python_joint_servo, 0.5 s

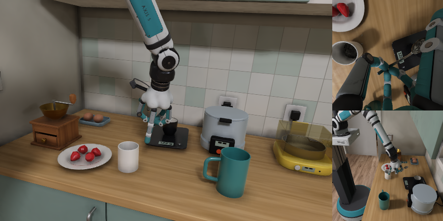R joints 28 54 89 34 32 7, 646 -223 1035, 27 19 -94, 46 -89 -5, 5, tips 0 -9 132, 115 -38 127, 6 8 133, -7 9 133, -87 -28 148. Torso joints 933. Camera -78 -456 1324, 92 24 -30, 27 -96 6
arm.servo_j([0.484, 0.949, 1.550, 0.593, 0.563, 0.126])
arm.gripper.move(0.005)
arm.move_thumb(0.000, -0.009, 0.132)
arm.move_index(0.115, -0.038, 0.127)
arm.move_middle(0.006, 0.008, 0.133)
arm.move_ring(-0.007, 0.009, 0.133)
arm.move_little(-0.087, -0.028, 0.148)
torso.move(0.933)

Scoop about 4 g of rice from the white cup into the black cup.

arm.servo_j([0.389, 0.971, 1.482, 0.394, 0.487, 0.776])
arm.gripper.move(0.000)
arm.move_thumb(0.000, -0.007, 0.130)
arm.move_index(0.119, -0.039, 0.122)
arm.move_middle(0.004, 0.006, 0.130)
arm.move_ring(-0.005, 0.007, 0.131)
arm.move_little(-0.092, -0.030, 0.145)
